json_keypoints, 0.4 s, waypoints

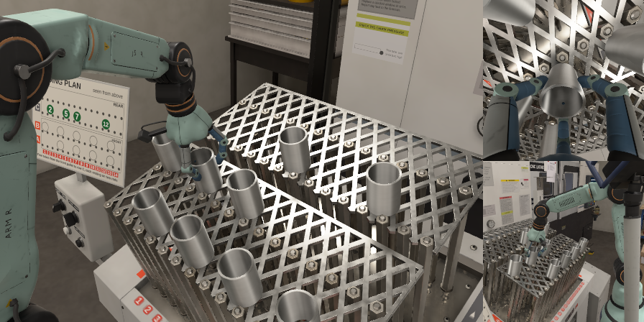R 443 128 1143, 29 0 -96, 83 49 25, 52, tips 0 -35 146, 29 16 146, -30 17 146. Base. Camera -72 -512 1616, 61 62 -49, 71 -70 1
{"arm": {"points": [408.4, 127.0, 1257.7, 413.0, 109.7, 1133.7, 473.1, 145.5, 1151.9], "thumb": [0.0, -34.9, 145.7], "index": [28.6, 16.1, 145.7], "middle": [-30.0, 17.3, 145.8]}, "base": [0.0, 0.0, 0.000]}

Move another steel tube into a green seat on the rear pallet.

{"arm": {"points": [407.0, 126.0, 1269.0, 419.0, 113.2, 1147.3, 464.0, 139.9, 1160.9], "thumb": [0.0, -1.6, 130.1], "index": [-10.2, -6.0, 120.4], "middle": [9.7, -5.7, 120.5]}, "base": [0.1, 0.0, 0.000]}
